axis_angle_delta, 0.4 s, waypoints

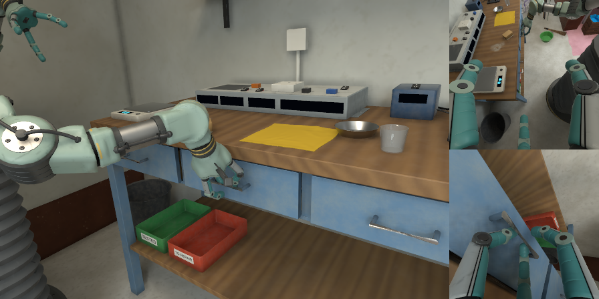R 514 -585 42, 53 9 -84, -47 86 -20, 27, tips 0 -21 147, 19 11 147, -19 11 147. L 441 74 441, 10 -75 -65, -91 -33 25, 142, tips 0 82 147, 71 -41 147, -71 -41 147. Camera -47 -1042 380, 74 59 -32, 61 -79 -6

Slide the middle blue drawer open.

right position: 0.0 0.0 -0.1; rotation: -0.79 -0.27 -0.56 0.2; gripper: 1.1; thumb: 0.0 0.8 0.0; index: -0.8 -0.5 0.0; middle: 0.8 -0.5 0.0
left position: 0.0 0.0 0.0; rotation: -0.78 -0.61 0.11 0.1
